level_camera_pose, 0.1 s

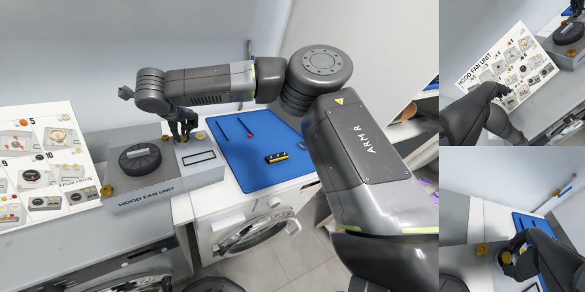R -115 323 406, -1 100 0, 29 0 96, 29, tips 15 25 124, 24 69 125, 6 68 125, -10 40 66, -21 39 60. L -487 241 25, 0 100 0, 25 0 -97, 96, tips 15 12 123, 21 -106 124, 4 -106 125, -13 -107 122, -28 -104 102. Base. Head -20 35. Camera 445, 3 67 74, 100 -5 0
R471581351499600500529500596029t500500500i500500500m500500500r500500500l500500500 L378560256500600500525500403096t500500500i500500500m500500500r500500500l500500500 B500500500 E500500

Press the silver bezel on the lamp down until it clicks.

R471581351499600500529500596025t500502500i500498500m500498500r499500500l500499500
